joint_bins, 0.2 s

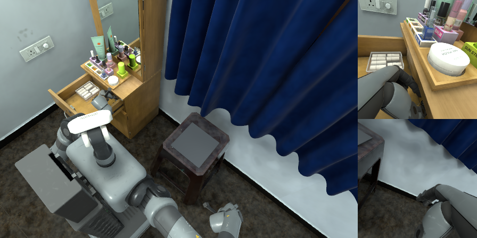R joints 38 127 -84 125 -139 12 -106, 338 -469 132, 0 0 -100, 97 -25 0, 96, tips 17 -13 122, 29 106 123, 6 107 125, -18 107 121. L joints -30 18 10 117 -7 -54 114, 409 507 75, 69 -12 -71, 6 -97 22, 8, tips 17 -29 124, 25 -63 125, 6 -44 75, -13 -40 66. Torso joints 413. Base. Camera -47 -330 1365, 43 28 -86, 68 -72 11

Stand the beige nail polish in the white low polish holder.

128 128 128 128 128 128 128 255 128 128 128 128 128 128 128 128 128 128 128 128 129 128 125 123 124 132 132 21 128 128 128 128 128 128 128 128 128 128 128 128 128 128 128 128
